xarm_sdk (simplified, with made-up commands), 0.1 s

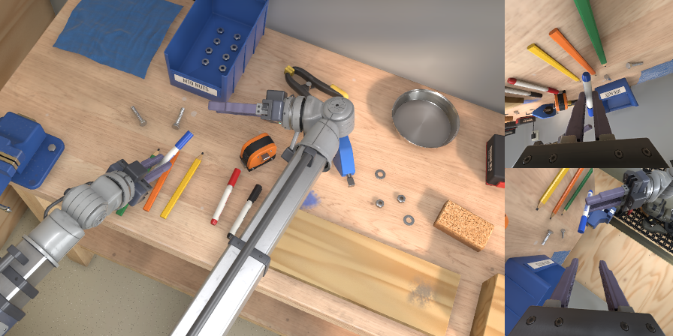R 782 -82 170, -15 96 -23, -49 13 86, 40. L 663 -5 82, 78 -18 -60, 35 92 17, 12. Camera 216 -317 1162, 42 11 -90, 36 -93 5
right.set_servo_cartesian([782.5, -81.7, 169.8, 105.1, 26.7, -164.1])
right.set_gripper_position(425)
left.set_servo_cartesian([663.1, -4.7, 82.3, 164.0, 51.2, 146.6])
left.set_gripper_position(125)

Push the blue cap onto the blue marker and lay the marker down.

right.set_servo_cartesian([786.1, -83.2, 171.5, 104.4, 26.4, -164.5])
left.set_servo_cartesian([656.3, -33.8, 70.8, 170.9, 48.8, 160.4])
left.set_gripper_position(5)
